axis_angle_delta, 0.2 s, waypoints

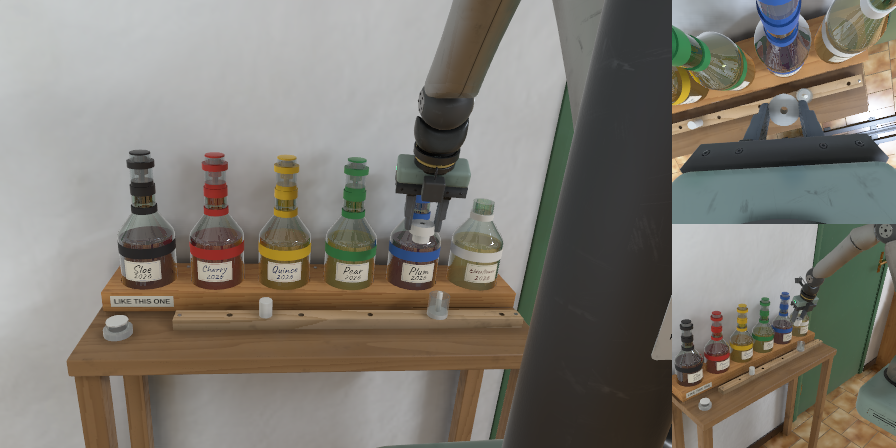R 556 5 942, 33 -7 -94, -20 -98 0, 39. Base. Camera -205 273 1228, 92 -14 -35, -13 -99 6

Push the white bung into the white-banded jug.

position: 2.0 -4.2 2.2; rotation: 0.00 -0.03 1.00 3.0; gripper: 2.9
base: 0.0 -0.1 0.0
